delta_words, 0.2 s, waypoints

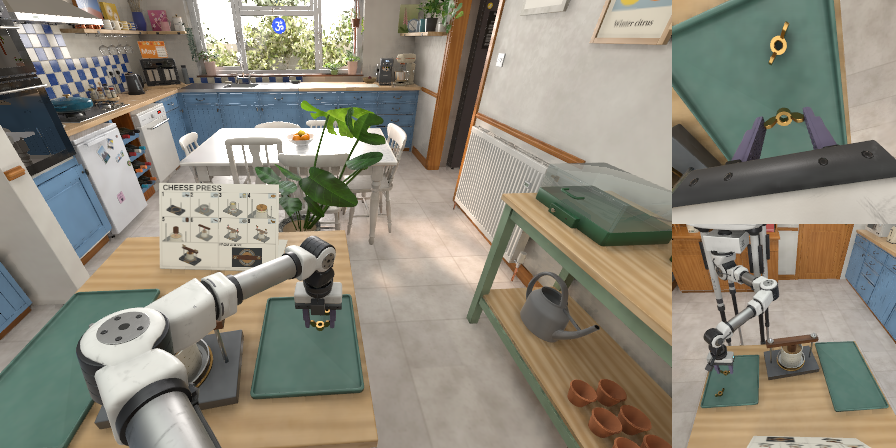R -41 622 510, 0 100 0, 100 0 -2, 52. Base. Camera 693, 0 53 85, 100 0 0

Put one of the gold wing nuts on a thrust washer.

R left 13 up 53 near 6 ccw 4 close 10
